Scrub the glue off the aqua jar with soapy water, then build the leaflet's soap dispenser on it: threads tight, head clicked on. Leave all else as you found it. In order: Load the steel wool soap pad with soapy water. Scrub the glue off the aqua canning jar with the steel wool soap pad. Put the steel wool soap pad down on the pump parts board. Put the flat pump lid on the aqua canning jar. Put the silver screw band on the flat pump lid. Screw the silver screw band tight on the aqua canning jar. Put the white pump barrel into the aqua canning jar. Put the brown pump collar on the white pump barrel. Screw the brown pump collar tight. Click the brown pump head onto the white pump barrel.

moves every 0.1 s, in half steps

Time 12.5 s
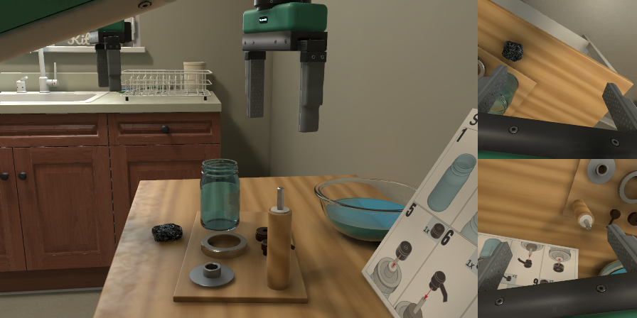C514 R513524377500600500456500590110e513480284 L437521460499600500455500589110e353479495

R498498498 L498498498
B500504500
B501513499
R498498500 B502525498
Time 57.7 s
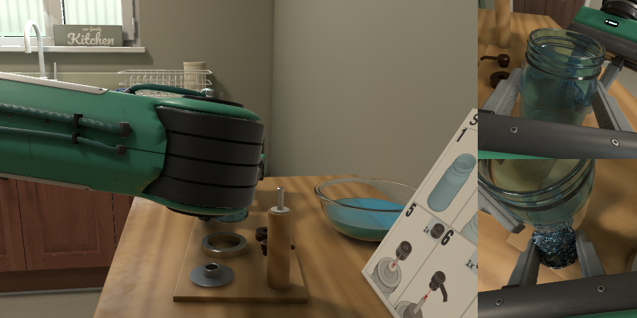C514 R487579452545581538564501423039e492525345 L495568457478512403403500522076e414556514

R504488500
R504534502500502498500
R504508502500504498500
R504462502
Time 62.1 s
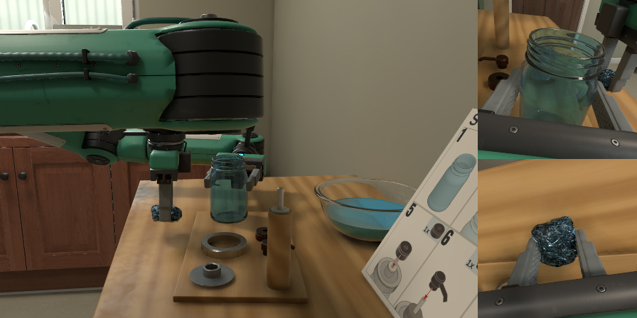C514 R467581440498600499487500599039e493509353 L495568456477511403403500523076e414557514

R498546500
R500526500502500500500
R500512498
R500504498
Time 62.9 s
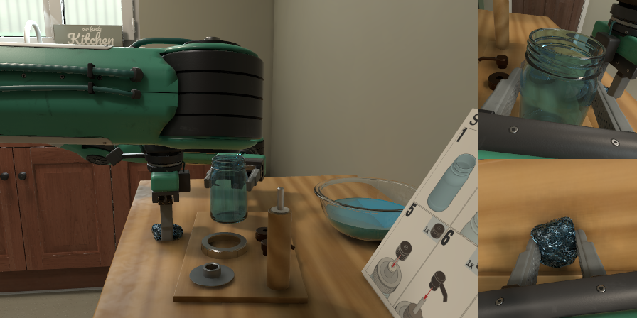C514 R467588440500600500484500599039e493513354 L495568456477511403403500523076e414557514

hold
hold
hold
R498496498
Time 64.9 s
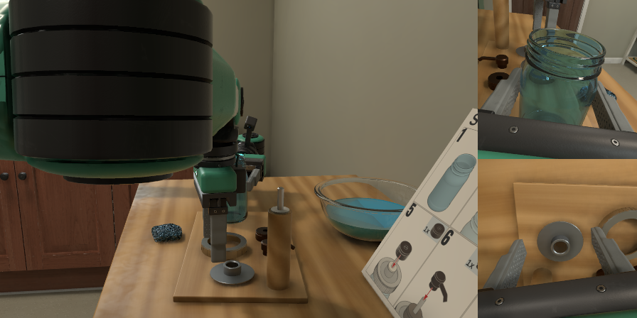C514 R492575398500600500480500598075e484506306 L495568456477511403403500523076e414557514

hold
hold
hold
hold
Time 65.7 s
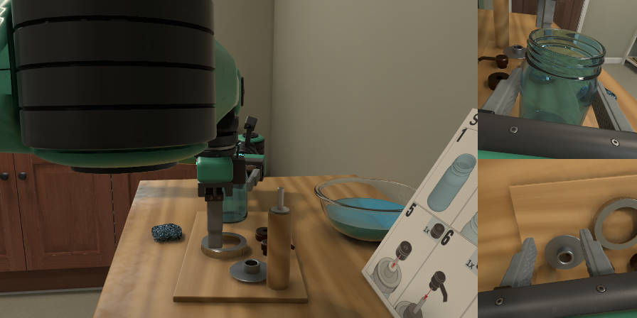C514 R492571399500600500498500600050e484505307 L495568456477511403403500523076e414557514

R502472520500582500500
R500480520500586500500e508484521
R500482520500590500500
R502482520500590500500
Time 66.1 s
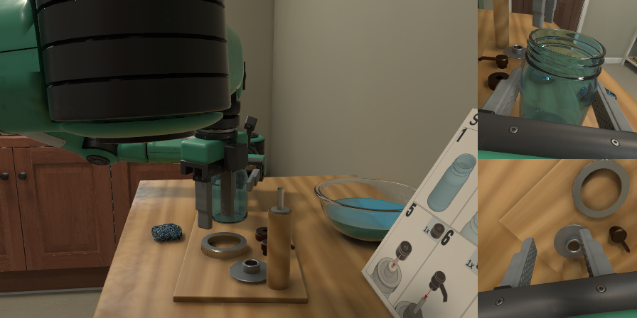C514 R493566404500600500559500581050e486501312 L495568456477511403403500523076e414557514

R504484522500588500500
R504486522500590500500
R504486520500590500500e508490525
R508486519500590500500e506482524
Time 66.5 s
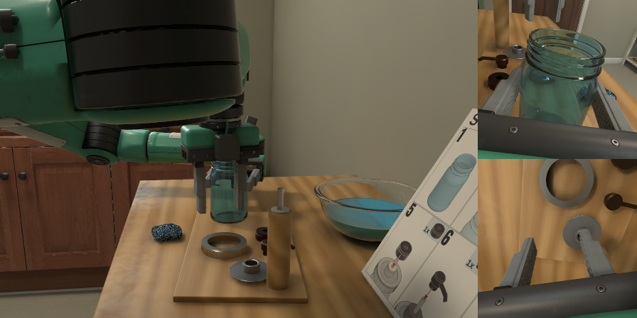C514 R494563408500600500597500525050e488500316 L495568456477511403403500523076e414557513

R511488517500590500500e506490522
R515490513500590498500e503494514
R518494503500588498500
R519500492502588500500
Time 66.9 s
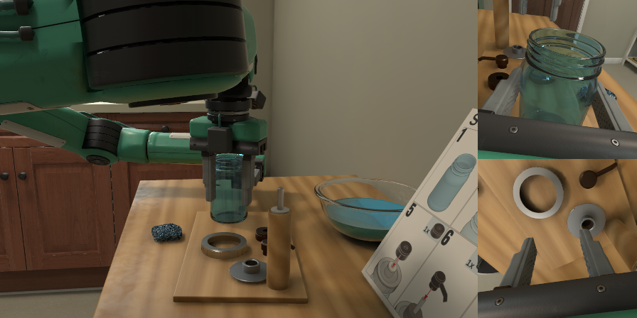C514 R498561411500600500591500459050e488498319 L495568456477511403403500523076e414557514

R519502485502590500500
R515506481500590500500
R513510483500588500500e497498492
R513512483500590500500
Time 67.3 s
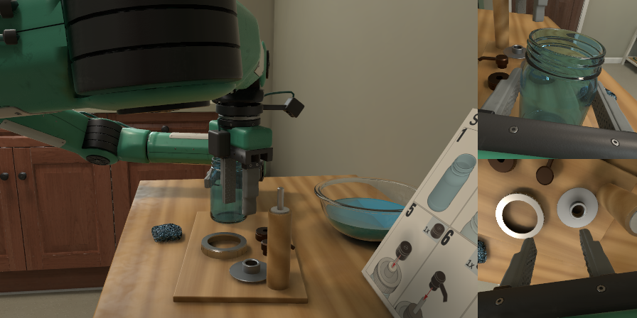C514 R501563407500600500545501411050e487498316 L495568456477511403403500523076e414557514

R511512481500590500500
R509514481500590500500
R507516483500590500500
R507518485498590500500e500504498
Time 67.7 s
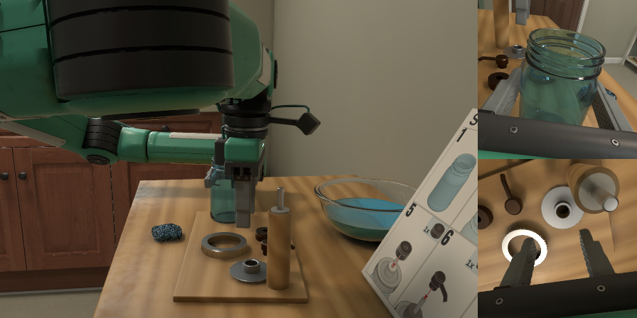C514 R504566403500600501478501403050e486499313 L495568456477511403403500523076e414557514

R507524487498586500500e500502498
R505528490500578500500e500506496
R503530492500554500500
R502526494500530498500
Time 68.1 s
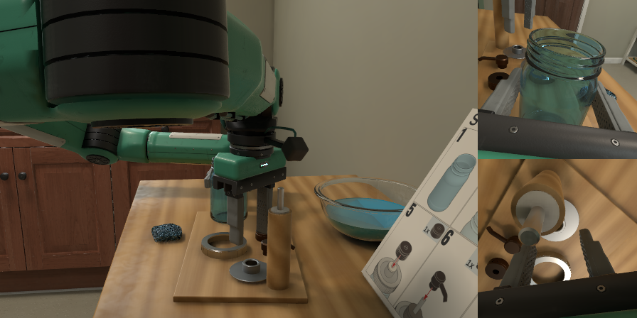C514 R506572401499600500430500429050e486500312 L495568456477511403403500523076e414557514

R498516498
R496504500500504500500
hold
hold
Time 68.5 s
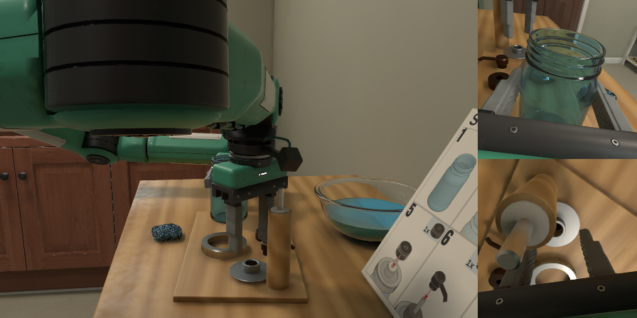C514 R506575400500600500425500434050e486501311 L495568456477511403403500523076e414557513

R500508502
R500522502
R500534502
R498540502
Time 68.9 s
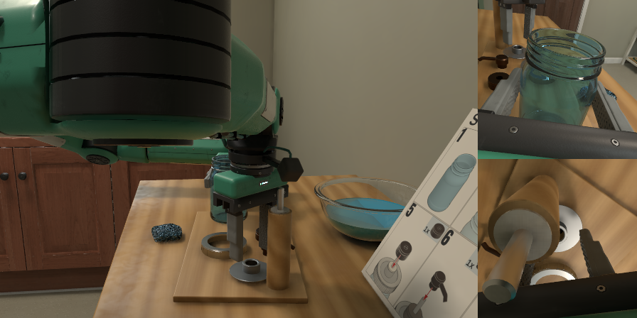C514 R506579401500600500425500433050e486503312 L495568456477511403403500523076e414557513

R498534502
R500520500
R498508500
hold
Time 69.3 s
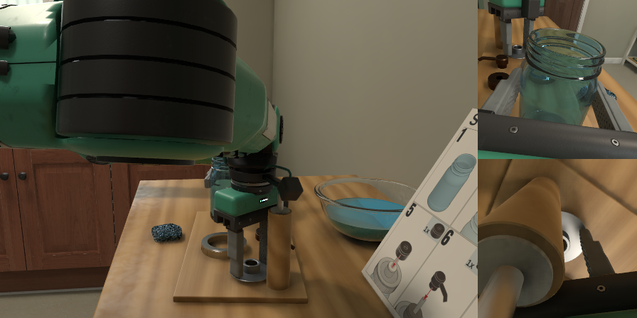C514 R506585401500600500425500433050e487506313 L495568456477511403403500523076e414557513

R498498500
hold
R498498500500500500460
R498498500500500500460
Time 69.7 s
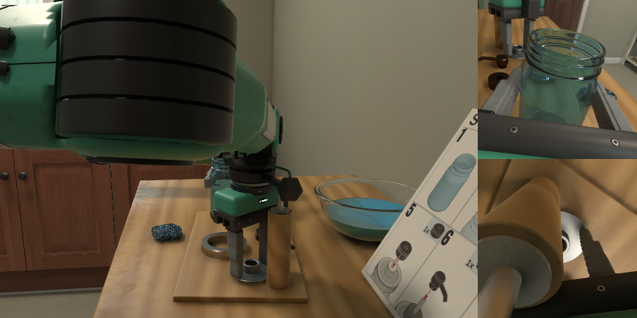C514 R506585401500600500425500433044e487506313 L495568456477511403403500523076e414557513

R498498500500500500460
R498498500500500500473
R498494500
R498482500
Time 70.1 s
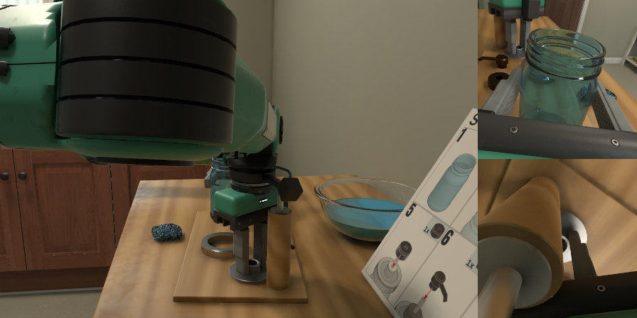C514 R506585401500600500425500433026e487506313 L495568456477511403403500523076e414557513

R492466505500498500500
R469450520500488500500
R445440536500474498500
R431438547500454498500e509466537
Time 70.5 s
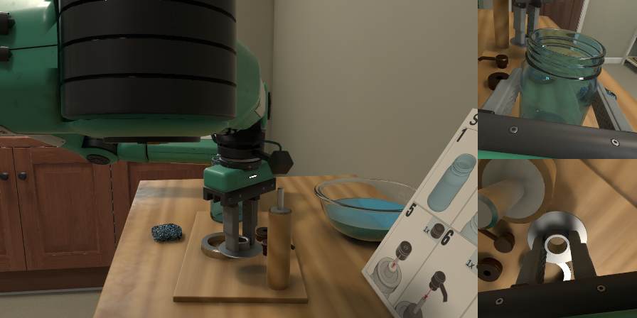C514 R500575405500600500432500426026e487502315 L495568456477511403403500523076e414557513

R430440556500440500500
R435444565498434502500
R443446571498432502500
R456446580500434500500
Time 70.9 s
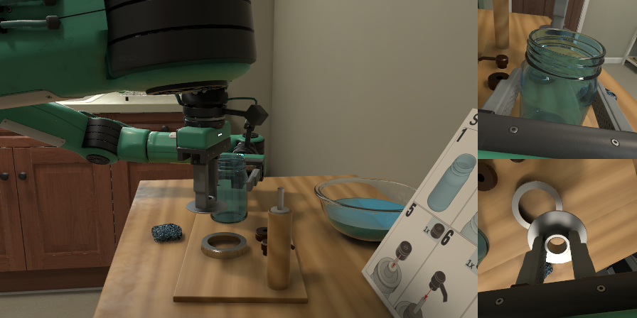C514 R487563419500600500475499403026e490495327 L495568456477511403403500523076e414557513

R468448585500434500500
R483450590500432500500e505478590
R495452591502434500500
R505454592502444500500
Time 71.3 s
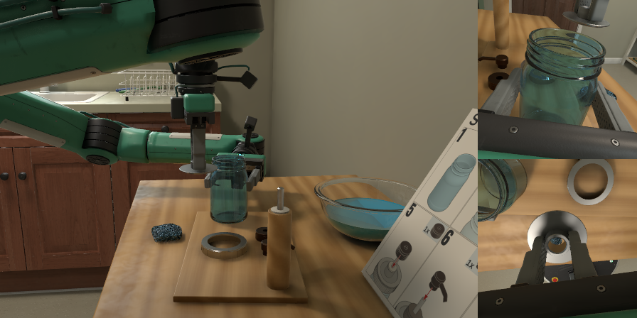C514 R483552438500600500525500403026e491490346 L495568456477511403403500523076e414557513

R513460585500458500500
R513470563500476500500
R509482539502490498500
R505490518
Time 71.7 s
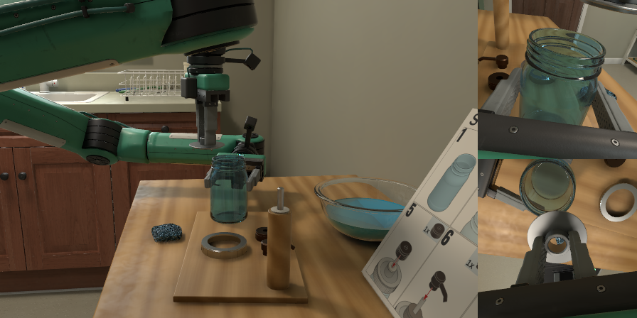C514 R486546453500600500545500411026e490489360 L495568456477511403403500523076e414557514

hold
R498498498500500500500
hold
hold
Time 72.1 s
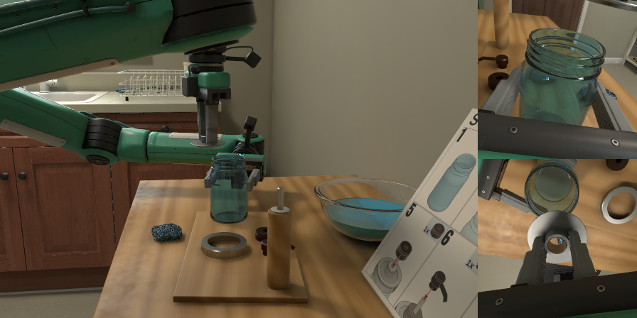C514 R486545453500600500545500411026e490489361 L495568456477511403403500523076e414557514

hold
R510502505
R525506512
R540512519
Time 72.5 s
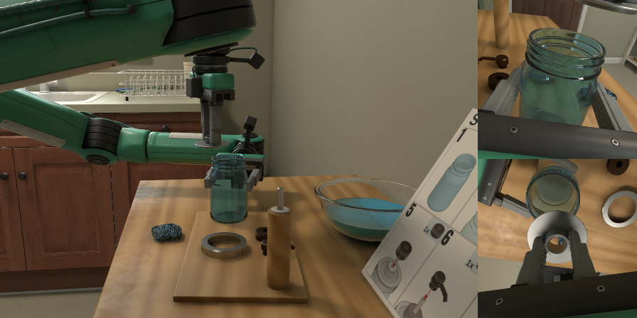C514 R489546455500600500545500411026e490490362 L495568456477511403403500523076e414557514

R546518521
R531526514
R513530507
R502524502
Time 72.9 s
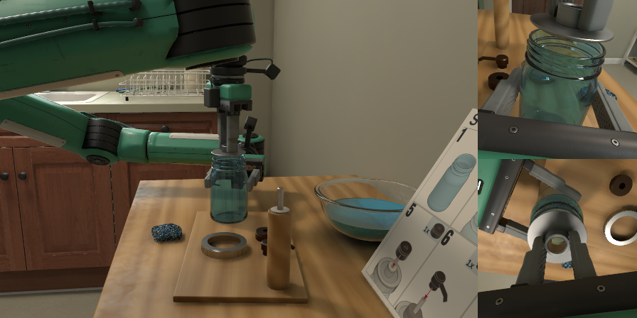C514 R496552458500600500545500411026e490493366 L495568456477511403403500523076e414557514

R500516498
hold
hold
hold
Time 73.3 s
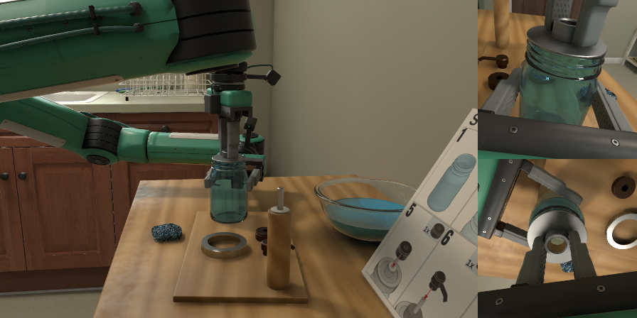C514 R496554458500600500545500411026e490494365 L495568456477511403403500523076e414557514

R498500500500500500540
R498500500500500500540
R498500498500500500540
R498498498500500500540
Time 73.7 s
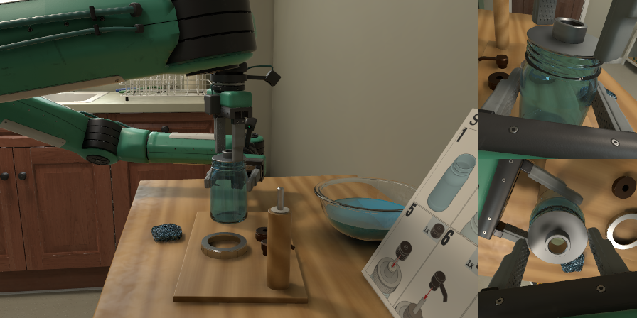C514 R496554458500600500545500411077e491494365 L495568456477511403403500523076e414557514

R498498498500500500522
hold
R500488500
R500474500
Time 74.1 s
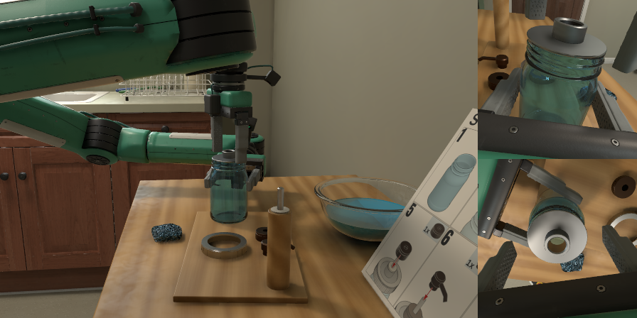C514 R496553458500600500545500411099e490494365 L495568456477511403403500523076e414557514

R497454486500498500500
R497436460500496500500
R498440428500492500500
R500466402500488500500e505484407
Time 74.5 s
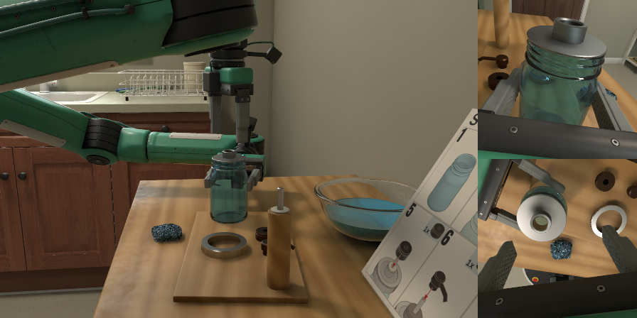C514 R496542450500600500548500412099e490489357 L495568456477511403403500523076e414557514

R500504392500484500500
R498542398500484500500
R500574418500484502500
R499596440498482502500
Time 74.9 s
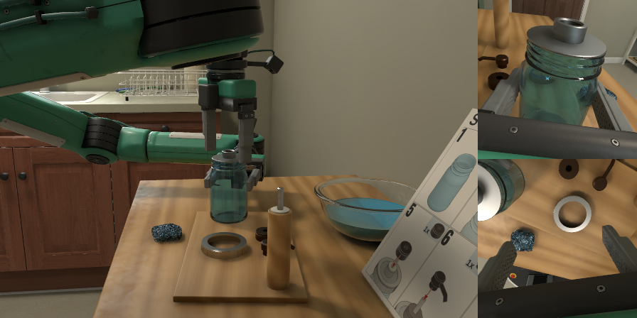C514 R496550429500600501559501419099e491493336 L495568456477512403403500523076e414557514

R499606460498484500500
R498604478500488500500e503546488
R497588488500492500500e504540496
R498558496e502528504
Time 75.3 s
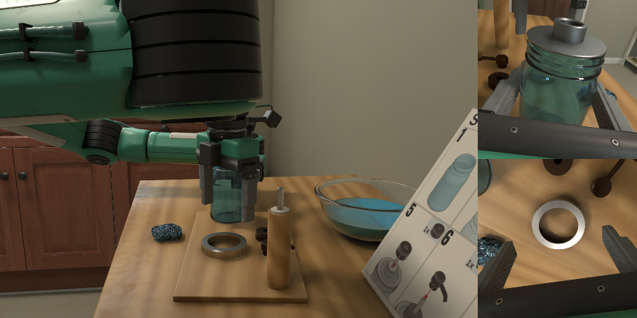C514 R496572423499600500566500425099e492503331 L495568456477511403403500523076e414557513

R498530498500498498500e502518504
R498512500e502510504 Le506498496
R498500500500500500500
hold
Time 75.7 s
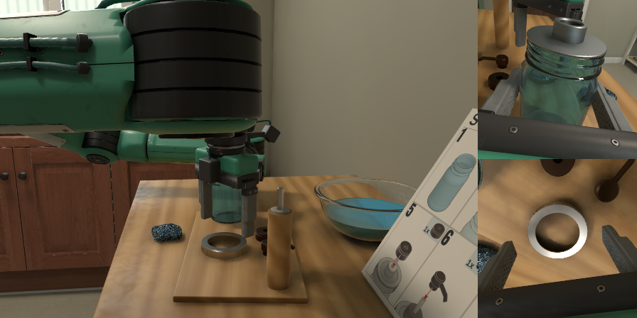C514 R496576422500600500567500426099e492505331 L495568456477511403403500523076e414557514

hold
hold
R496508496
R494520494
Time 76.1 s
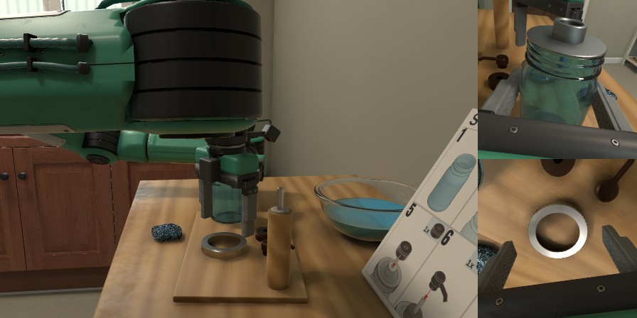C514 R496577422500600500567500426099e492506331 L495568456477511403403500523076e414557514

R494534494
R496542498
R496534500
R498520500
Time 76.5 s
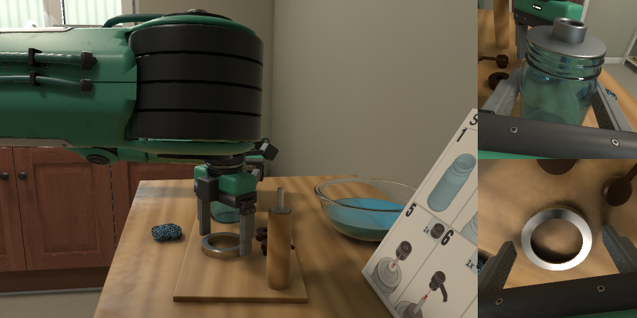C514 R495585422500600500567500426099e492510331 L495568456477511403403500523076e414557514

R498508498
hold
R498498500
hold
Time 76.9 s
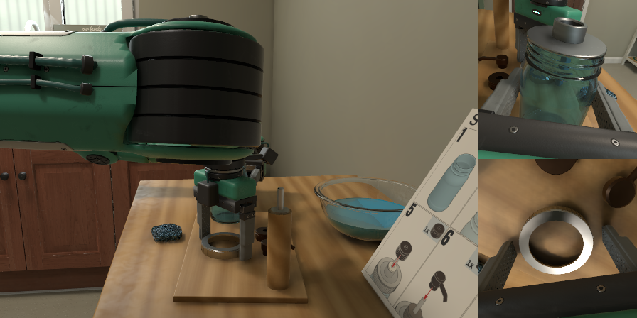C514 R495586421500600500567500426099e492510331 L495568456477511403403500523076e414557514

R498498500500500500460
R498498500500500500460
R498498500500500500460
R498498500500500500490
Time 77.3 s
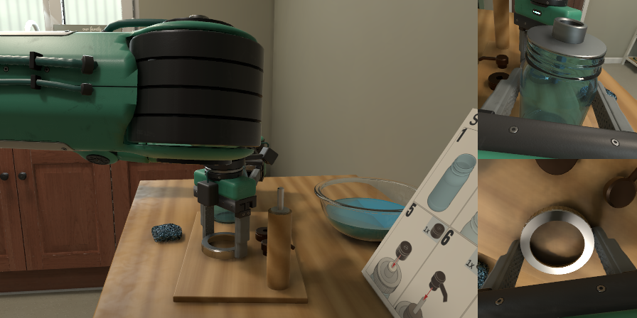C514 R495586421500600500567500426077e492510331 L495568456477511403403500523076e414557514

R498496500500500500490
R498482500500500500490
R498462500500496500500
R498430502500482500500
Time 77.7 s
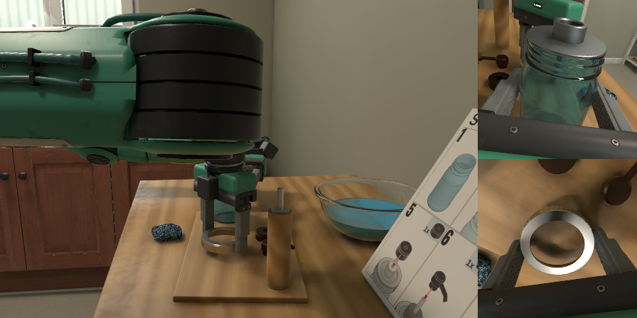C514 R495582421500600500568500426077e492509330 L495568456477511403403500523076e414557514

R498404506500464498500
R499396514500446500500e499452508
R498398520498430500500e498450522
R498402530498424500500
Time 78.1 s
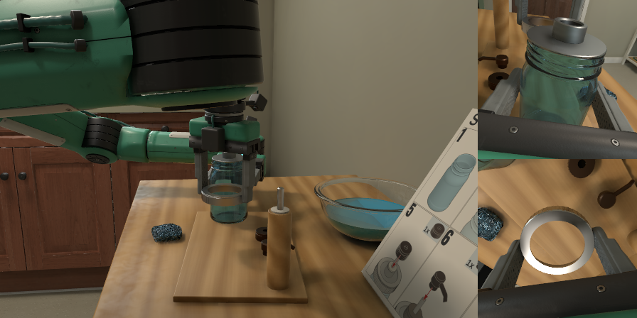C514 R495561424500600500591500458077e491498332 L495568456477512403403500523076e414557514

R497408540500422500500
R500414554500422500500
R499426566500422500500
R498444580500422500500
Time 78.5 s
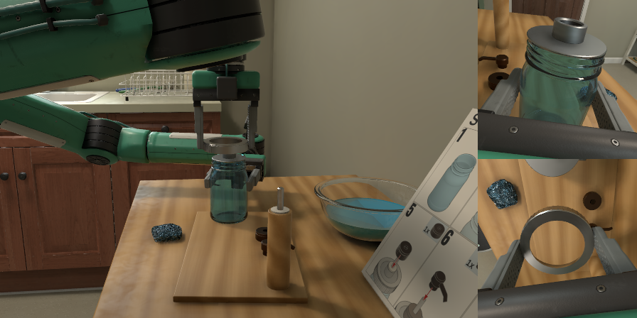C514 R495542436500600500599501516077e491492343 L495568456477511403403500523076e414557514

R499464588500424498500
R501498590500432498500
R500528584502444500500e494516585
R500540554502466500500
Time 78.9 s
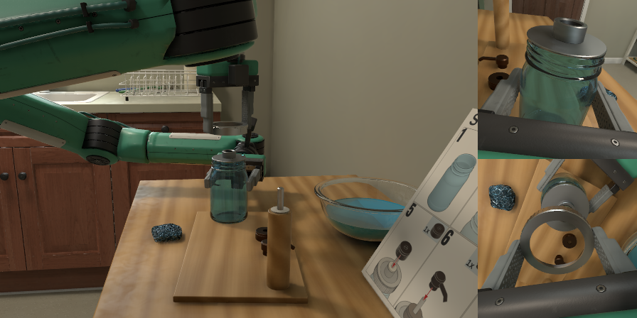C514 R496541455499600499578501562077e490492363 L495568456477511403403500523076e414557514

R500536522502486498500
R498522504
hold
R498500498
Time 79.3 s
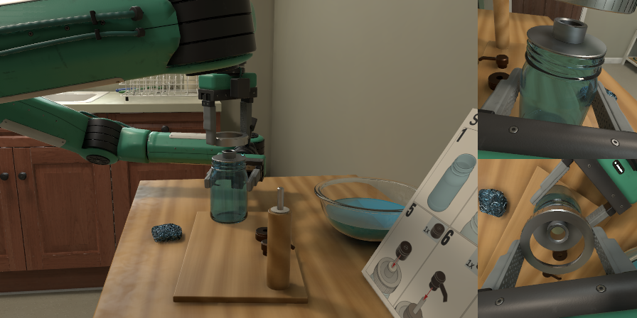C514 R496546458500600500574500567077e490494365 L495568456477511403403500523076e414557514

hold
hold
hold
hold
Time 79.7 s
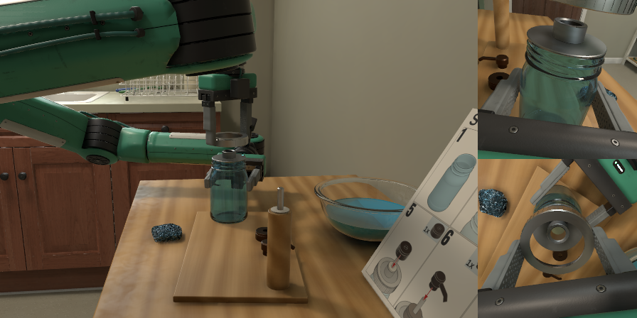C514 R496546458500600500574500567077e491494365 L495568456477511403403500523076e414557514

R500498498
hold
hold
R498498498
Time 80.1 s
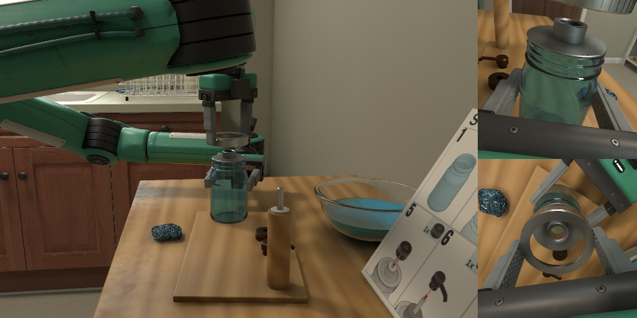C514 R496546458500600500574500567077e491494365 L495568456477511403403500523076e414557514

hold
R498502498
R500512498
R502522498
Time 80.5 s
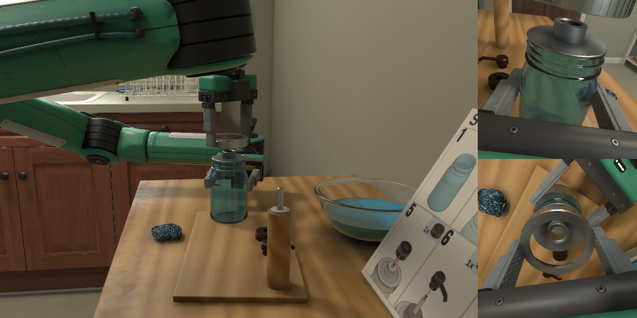C514 R496548458500600500574500567077e491495365 L495568456477511403403500523076e414557514

R500532498
R498532498
R498528498
R498518500
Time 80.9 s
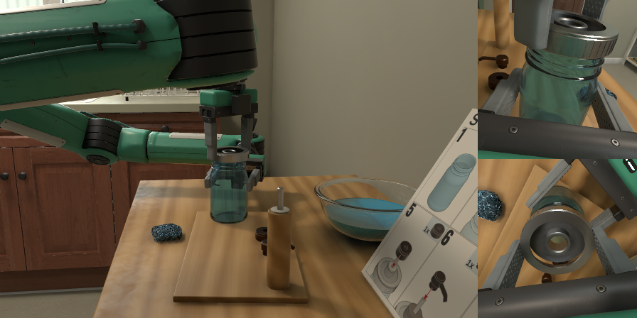C514 R496554457500600500574500567077e491499365 L495568456477511403403500523076e414557514

R498512500
R498508500500516500500
R500506496500546500500
R500506496500576500500
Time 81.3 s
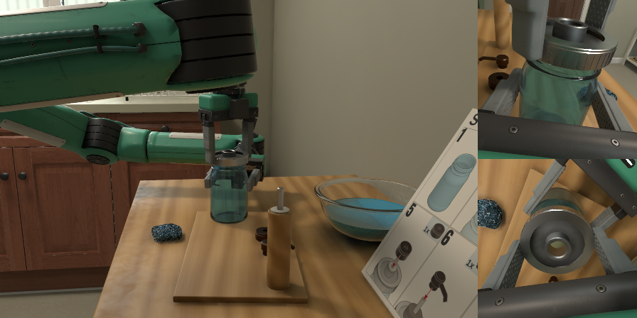C514 R496556458500600500584500554077e491499365 L495568456477512403403500523076e414557514

R500506496500598500500
R500506496500612500500
R500506496500616500500
R500506498500616500500e498492504
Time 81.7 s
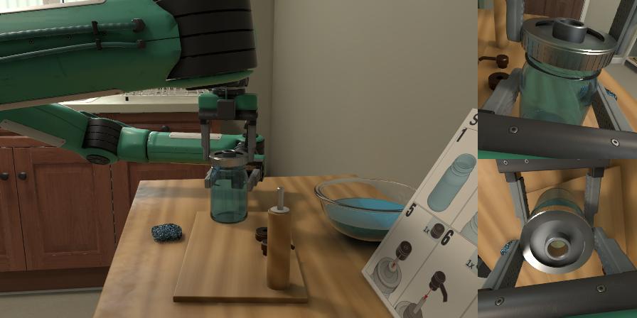C514 R496556458500600501598500479077e491498365 L495568456477512403403500523076e414557514

R500506498500618500500
R500506498500618500500
R500506496500616500500
R500506498500616500500
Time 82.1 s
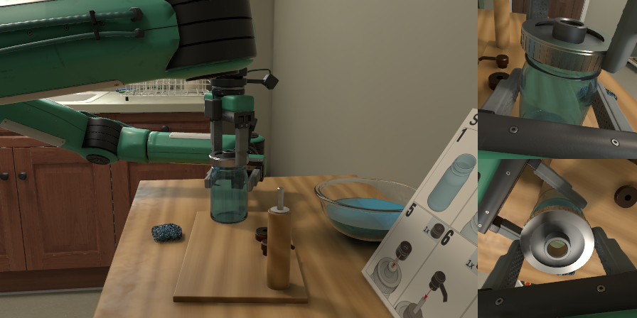C514 R496556458500600501547501412077e491496365 L495568456477511403403500523076e414557513

R500506498500618500500e497488508
R500506498500618500500
R500506498500616500500
R500506498500616500500
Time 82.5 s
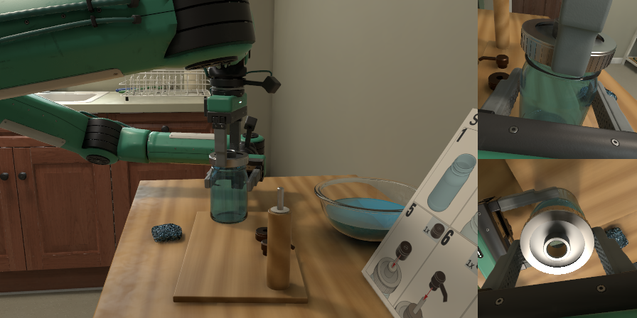C514 R496556458500600500462501408077e490492366 L495568456477511403403500523076e414557513

R500506496500616500500
R502506496500606502500
R502506496500590502500
R500506496500562500500
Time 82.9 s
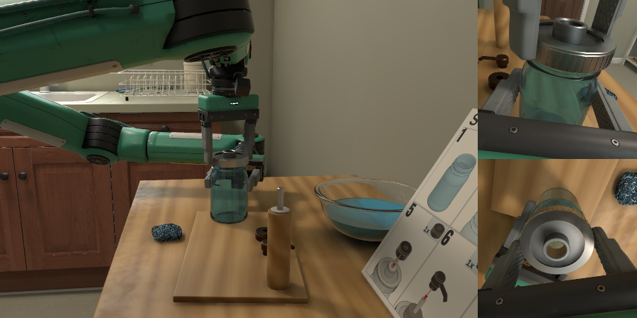C514 R496556458500600501408500461077e490490366 L495568456477512403403500523076e414557513

R500506496498530500500
hold
hold
hold
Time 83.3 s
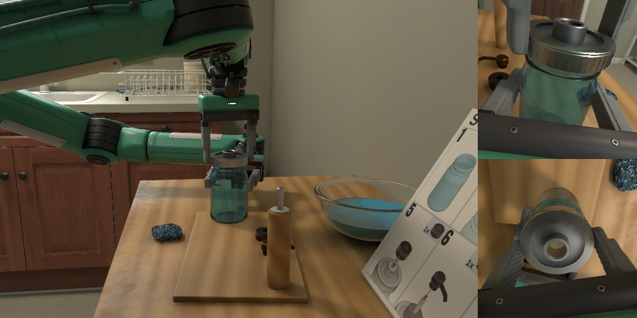C514 R496556458500600500404500473077e489490366 L495568456477511403403500523076e414557513

R498498498500500500500
hold
hold
hold
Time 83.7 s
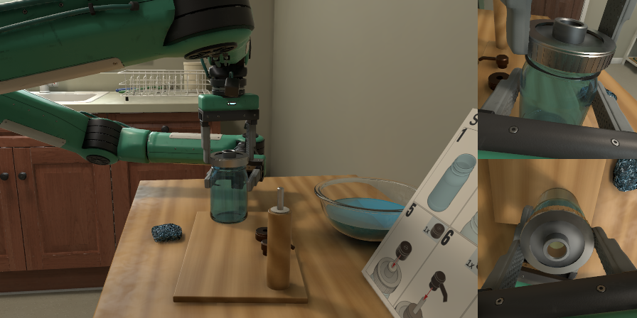C514 R496556458500600500404500473077e489490366 L495568456477511403403500523076e414557514

R500498498500500500513
hold
hold
hold
